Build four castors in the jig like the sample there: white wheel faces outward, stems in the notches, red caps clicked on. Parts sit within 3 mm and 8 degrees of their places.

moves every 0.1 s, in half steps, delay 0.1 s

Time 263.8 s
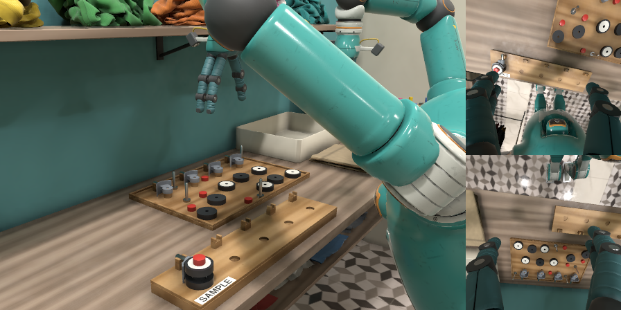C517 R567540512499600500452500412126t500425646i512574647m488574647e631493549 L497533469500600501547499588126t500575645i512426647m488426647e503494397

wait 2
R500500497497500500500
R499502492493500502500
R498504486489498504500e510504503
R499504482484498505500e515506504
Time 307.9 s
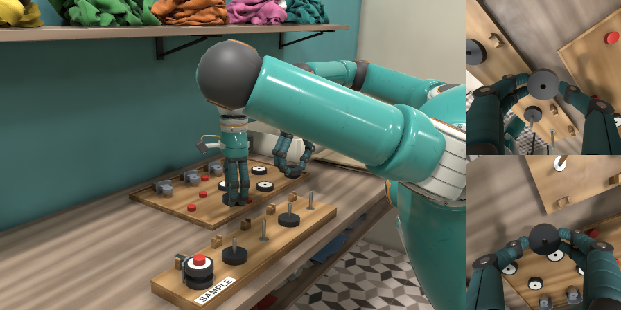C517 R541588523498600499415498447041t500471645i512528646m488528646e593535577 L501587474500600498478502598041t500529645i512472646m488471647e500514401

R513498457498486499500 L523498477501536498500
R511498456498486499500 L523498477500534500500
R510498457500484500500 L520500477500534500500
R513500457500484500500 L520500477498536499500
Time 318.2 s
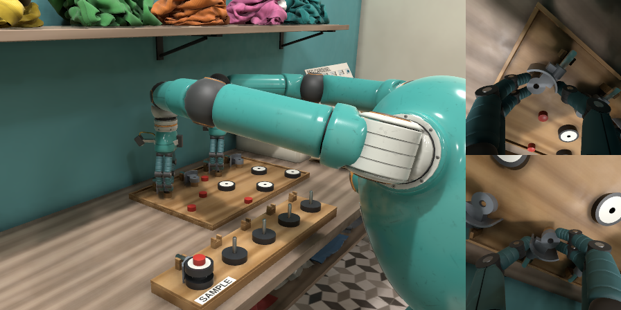C517 R490598566500600499488499401033t500475645i512525646m488525646e562546583 L457598524500600501509499600033t500525645i512474647m488475646e489534456

R529446434 L529444436
R536458414e503472500 L536458414
R541476405 L542476406
R542484401500500500500 L545486403
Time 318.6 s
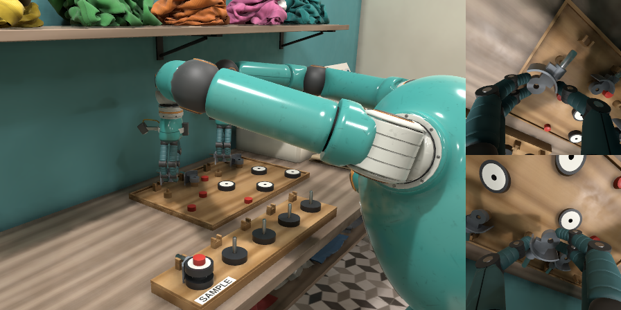C517 R496588551500600500488500401033t500475645i512525646m488525646e563540583 L464588509499600501509499600033t500525645i512474647m488475646e485524440

R542488401 L545490403
R542488401 L543490402
R542492401 L543492402e513480401
R542496401 L543494402
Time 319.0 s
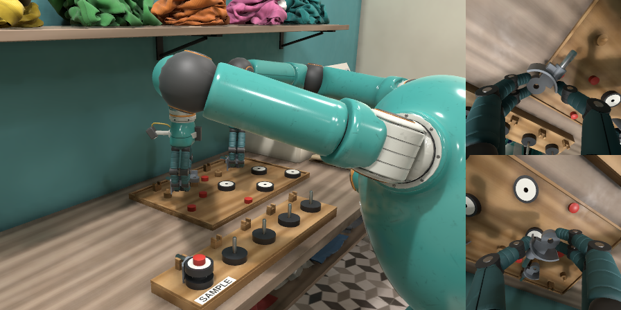C517 R505585529499600500488500401033t500475645i512525646m488525646e560538580 L473585488499600501509499600033t500525645i512474647m488475646e484519417

R542496401e468492463 L545496403
R542496401500500500500e466486456 L543498405
R542500401 L542500403
R542502401 L543502402
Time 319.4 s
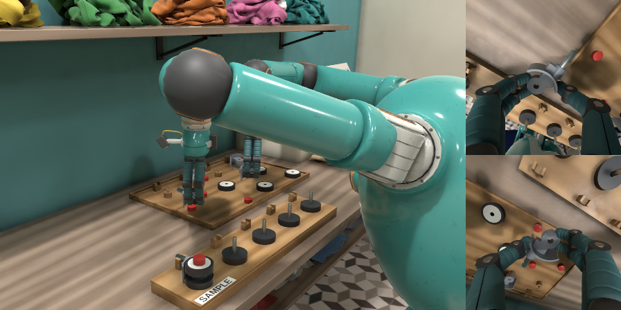C517 R514585507499600500488500401033t500475645i512525646m488525646e553537572 L482585467499600501509499600033t500525645i512474647m488475646e489516395

R539502404 L542500406
R534502420500498500500 L534500423
R524500443 L524500446
R512500471 L514500473
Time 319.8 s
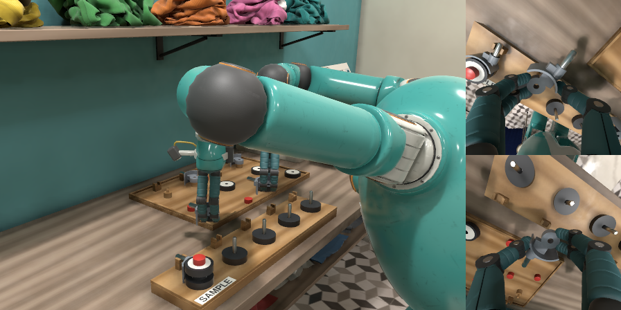C517 R522585488499600501489501401033t500475645i512525646m488525646e545536559 L490585448499600501509499600033t500525645i512474647m488475646e499519375

R503500492
L500500500
hold
B499500500
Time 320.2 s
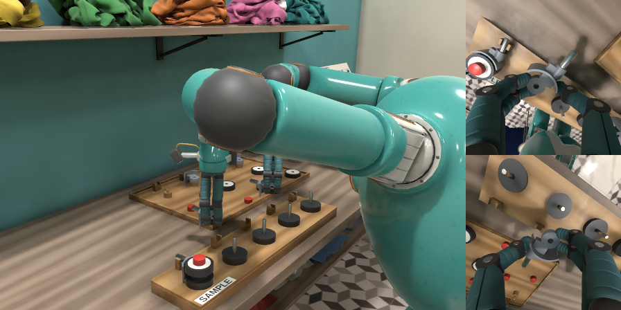C517 R523585486499600500489500401033t500475645i512525646m488525646e543536556 L492585446499600501509499600033t500525645i512474647m488475646e501520371

B491501500
B478502501
B469502501
B472501501
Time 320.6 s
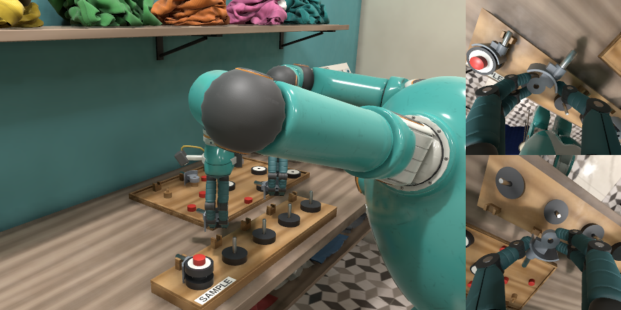C517 R527585483500600500489500401033t500475645i512525646m488525646e547536554 L496585443500600500509500600033t500525645i512474647m488475646e505520369

B485501500
hold
hold
hold
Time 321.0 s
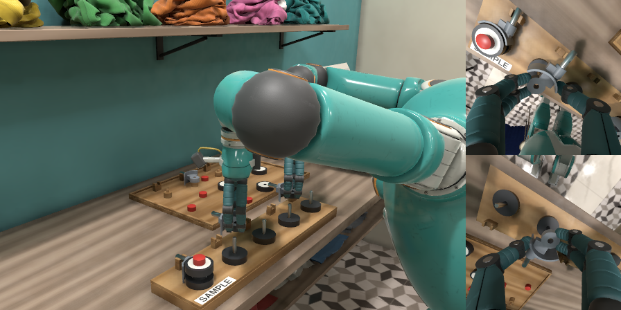C517 R533585479499600500489500401033t500475645i512525646m488525646e553536550 L502585439499600501509499600033t500525645i512474647m488475646e512520365

L504498498
hold
L499502502500498500500
hold
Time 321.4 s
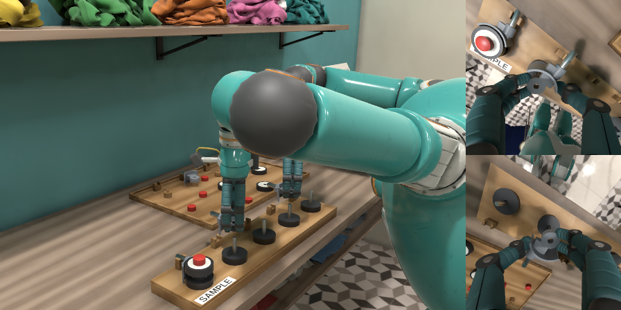C517 R532585479499600500489500401033t500475645i512525646m488525646e553536550 L501585439499600501508499600033t500525645i512474647m488475646e511520365

hold
L501498498
L500500500
hold
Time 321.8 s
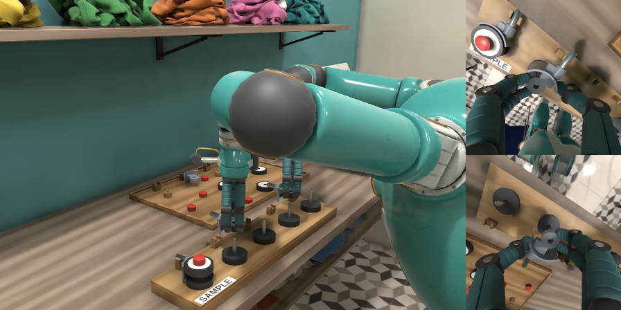C517 R532585479499600500489500401033t500475645i512525646m488525646e553536550 L501585439499600501508499600033t500525645i512474647m488475646e511520365

hold
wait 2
R501514498 L501514498500502503500
R501528498497500500500 L501526498501502506500
R501526498 L501522498
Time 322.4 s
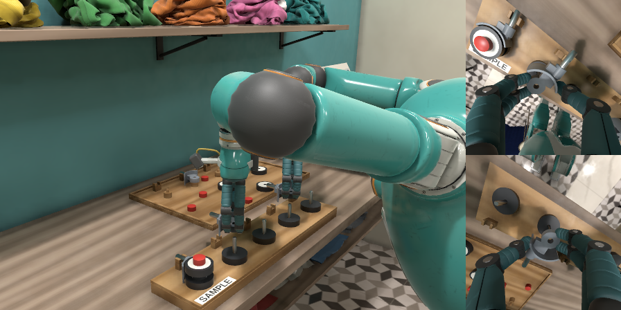C517 R532586479499600500489500401033t500475645i512525646m488525646e553536550 L501586439499600501508499600033t500525645i512474647m488475646e511520365

R500514500 L500514500
R500508500 L502510501
R500508500 L500508500
hold
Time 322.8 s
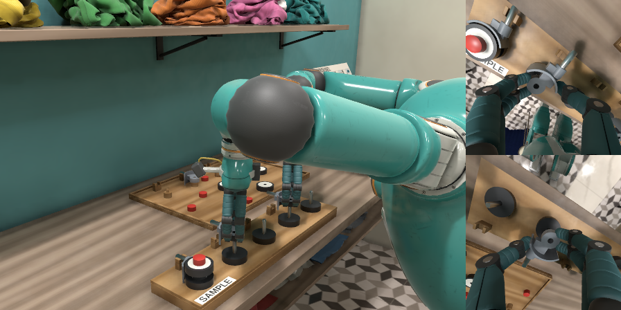C517 R532590479499600499489499401033t500475645i512525646m488525646e553539551 L501590439497600501508499600033t500525645i512474647m488475646e511521365

hold
hold
R500506500 L500506500
R500514500 L500514500
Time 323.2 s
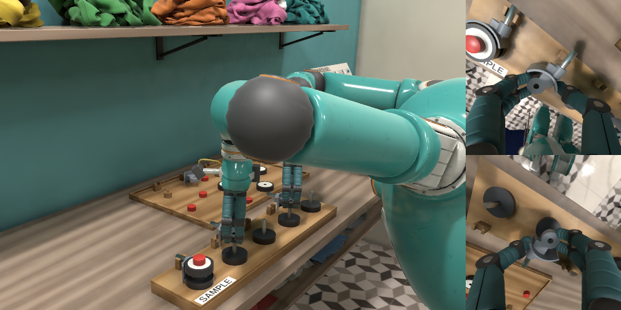C517 R532591479499600499489499401033t500475645i512525646m488525646e553540551 L501591439497600501509499600033t500525645i512474647m488475646e510521365

R500524500 L503524500
R500528500 L503530500
R500526500 L500526500
R500518500 L500516500
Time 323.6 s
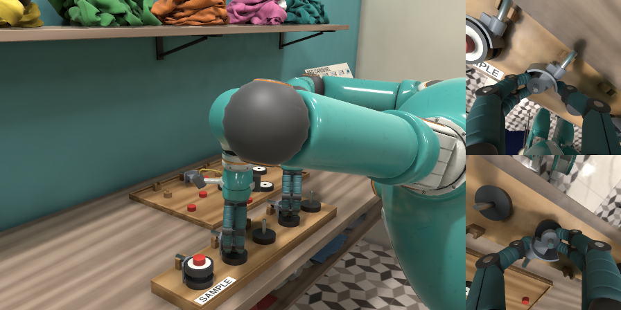C517 R532596479499600499489499401033t500475645i512525646m488525646e553542551 L502596439497600501509499600033t500525645i512474647m488475646e510522366

L500508500
hold
R500500500
hold
Rt500516495i500487497m500487497 Lt500484495i500514496m500513497
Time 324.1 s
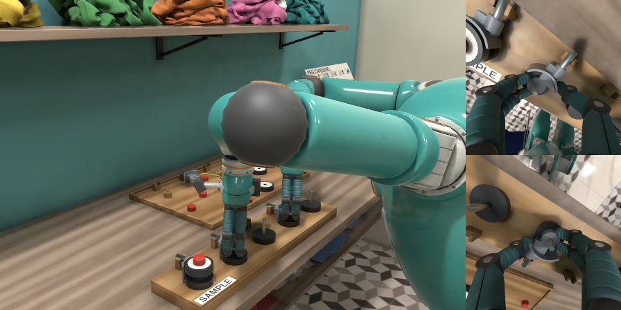C517 R532598479499600499489499401033t500475645i512525646m488525646e553544551 L501598439497600501509499600033t500525645i512474647m488475646e509523366

Rt500505499i500495499m500496499 Lt500494498i500505499m500504499
R500498500t500499500i500501500m500501500 L500500500t500501500i500499500m500499500
Rt500498500i500502500m500502500 L500498500t500502500i500498500m500498500
R500494500t500497500i500503500m500503500 L500494500t500502500i500497500m500497500
R500478500t500497500i500504500m500504500 L499480502t500503500i500496500m500496500
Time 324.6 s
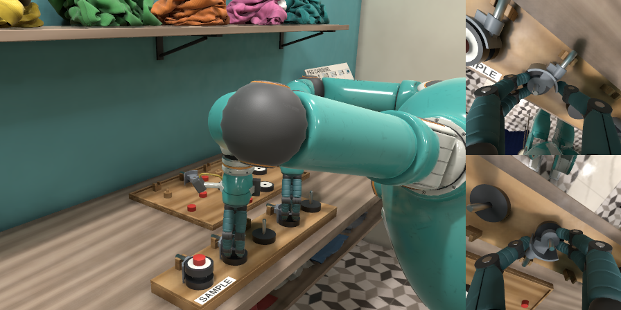C517 R532598479499600499489499401037t500473645i512527646m488527647e553544551 L501598439497600501509499600037t500528646i512472647m488474647e509523366

R498462506t500493500i500507500m500507500 L497464508t500508500i500493500m500493500
R489454537i500505500m500505500 L489454534t500506500i500495500
R483458571 L483458565i500497500
R477474591 L477472588e455478584
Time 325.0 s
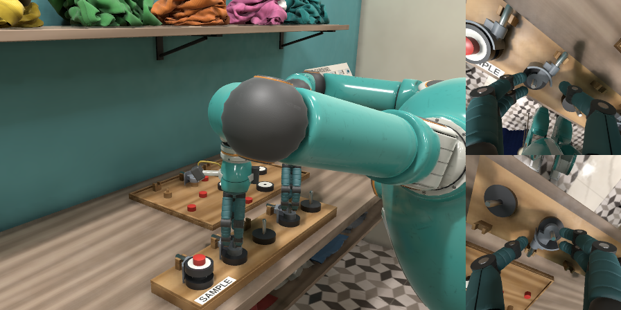C517 R532591482499600499489499401049t500467645i512533646m488533647e554540553 L501591442497600501509499600049t500534646i512467647m488468647e508521368

R477492598 L477490596e457480595
R477500598 L474498596500500500500
R477502598 L474502596500500497500
R475502597 L474502596
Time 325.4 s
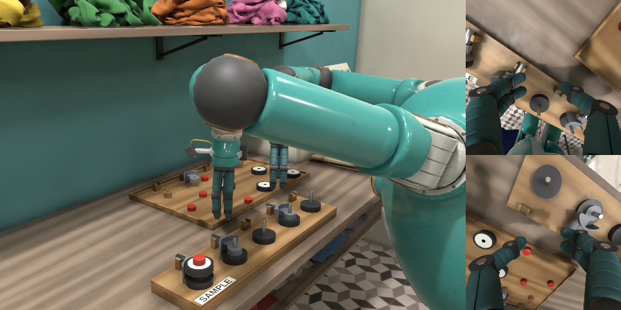C517 R527587503499600499489499401051t500465645i512533646m488534647e564539568 L495587462497600501509500600051t500535645i512466647m488466647e499517388

R476504600e544498544 L475504597
R474504602 L475506597
R476506600 L475506597e492508595
R475506597503502500500 L474506596e500506598
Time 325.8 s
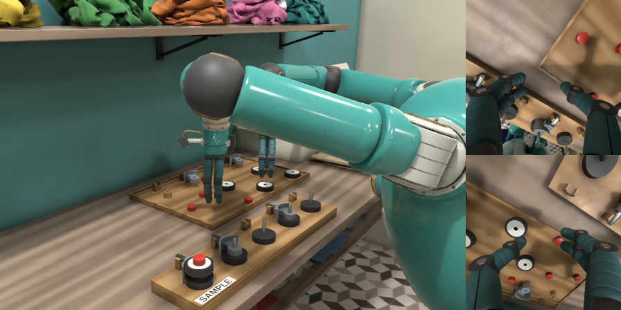C517 R522588525499600499489499401051t500465645i512533646m488534647e574540578 L490588484499600500509500600051t500535645i512466647m488466647e494519410

R475506597 L474506596
R477508598 L474506596
R476508600 L474508599501498498500
R475510597 L474508596
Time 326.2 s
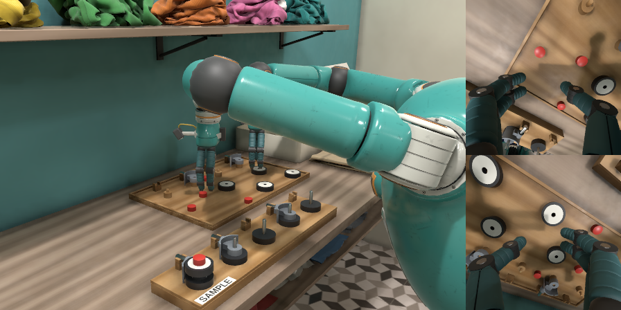C517 R517589547500600499488499401051t500465645i512533646m488534647e581541584 L485589505499600500509500600051t500535645i512466647m488466647e495522431

R477510596 L475508592
R480506578 L478506577
R487504553 L483504555
R494502528 L491502528
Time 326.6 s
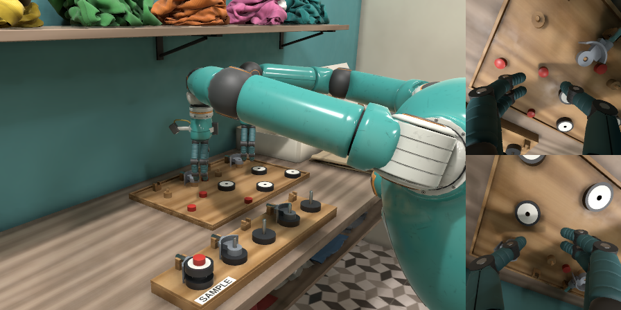C517 R512591567500600499488499401051t500465645i512533646m488534647e584542586 L480591525501600500508500600051t500535645i512466647m488466647e502529453

L497500508
R500500500
hold
hold
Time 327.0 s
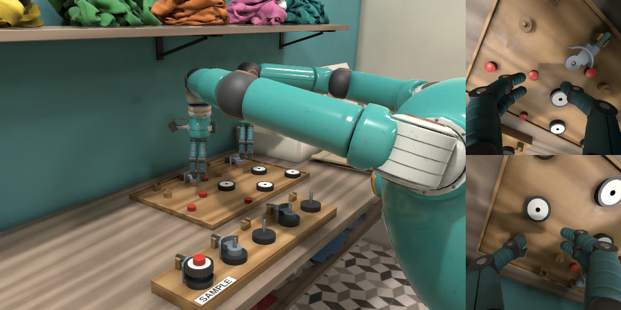C517 R512591571500600500488500401051t500465645i512533646m488534647e584542586 L479591528500600501508499600051t500535645i512466647m488466647e504530458

hold
B503498500
B510491500
B520483499
B526477499
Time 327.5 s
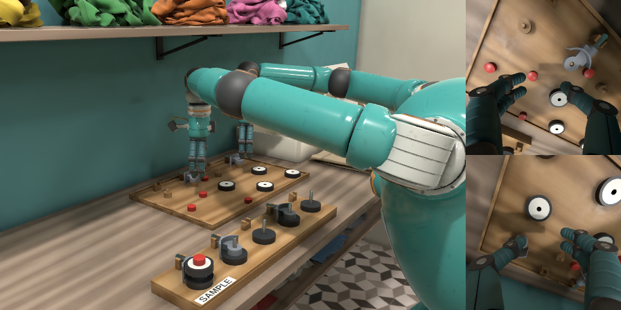C517 R511591572499600500488500401051t500465645i512533646m488534647e583542588 L478591530500600501508499600051t500535645i512466647m488466647e503530459

B526476499
B521481499
B511491499
hold
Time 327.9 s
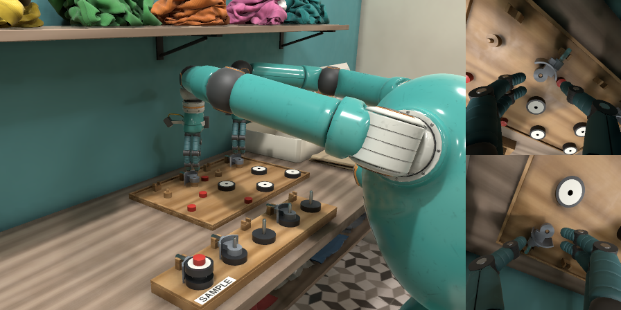C517 R507592586500600500488500401051t500465645i512533646m488534647e579542602 L474591544500600501508499600051t500535645i512466647m488466647e498530473

hold
hold
hold
hold
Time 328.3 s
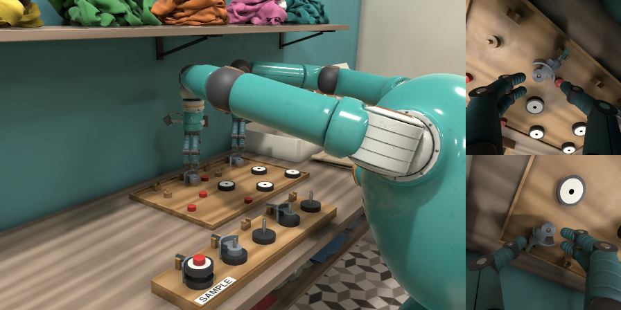C517 R506591587499600500488500401051t500465645i512533646m488534647e578542602 L473591544500600501508499600051t500535645i512466647m488466647e498530474

hold
hold
hold
R500510500 L500510500
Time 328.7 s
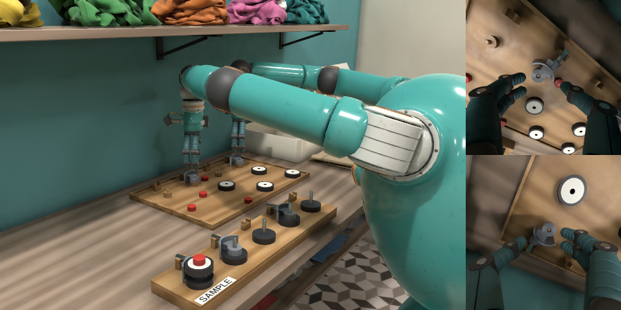C517 R506591587500600500488500401051t500465645i512533646m488534647e579542602 L473591545500600501508499600051t500535645i512466647m488466647e498530474

R500520500 L500520500
R501534498 L501534498
R501542498 L503544500
R502538501 L502538501
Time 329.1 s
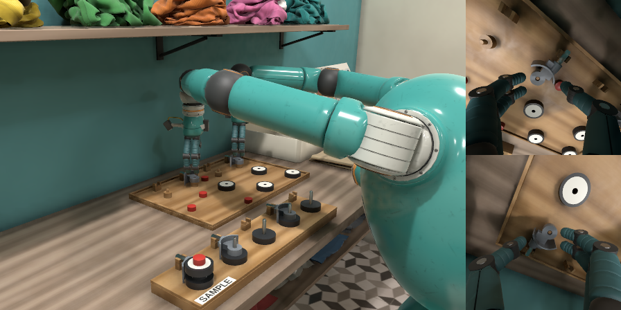C517 R506596587500600500488500401051t500465645i512533646m488534647e579544602 L473595545500600501508499600051t500535645i512466647m488466647e497532474

R500524500 L502526501
R501512498 L500512500
hold
hold
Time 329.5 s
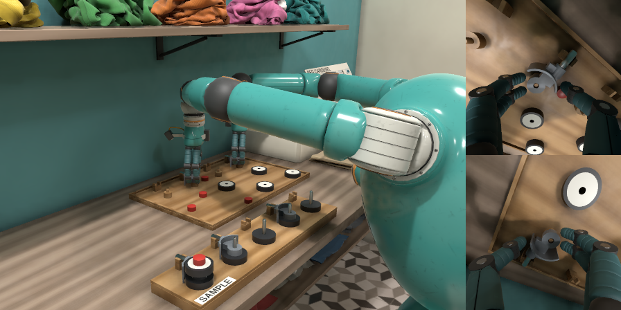C517 R506602587500600500488500401051t500465645i512533646m488534647e579547602 L474601545500600501508499600051t500535645i512466647m488466647e497535474

hold
Rt500508500i500492500m500491500 Lt500492500i500509500m500508500
Rt500512500i500488500m500488500 Lt500488500i500512500m500512500
Rt500512500i500488500m500488500 Lt500488500i500512500m500512500
Rt500505500i500496500m500499500 Lt500495500i500505500m500504500
